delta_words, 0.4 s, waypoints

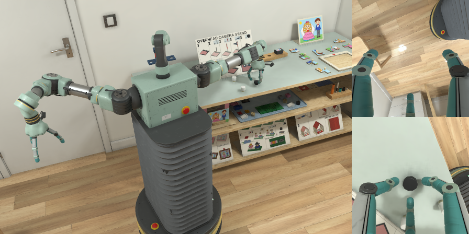R 467 1174 1979, 0 100 0, -71 0 -70, 56, tips 0 -36 147, 31 18 147, -31 18 147. L -669 963 1139, 0 100 0, 89 0 46, 142, tips 0 82 147, 71 -41 147, -71 -41 147. Base. Camera 1216, -4 59 80, 100 7 0

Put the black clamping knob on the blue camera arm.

R down 20 near 1 open 1t500500500i500500500m500500500 L right 0 tipaway 0 B500500500
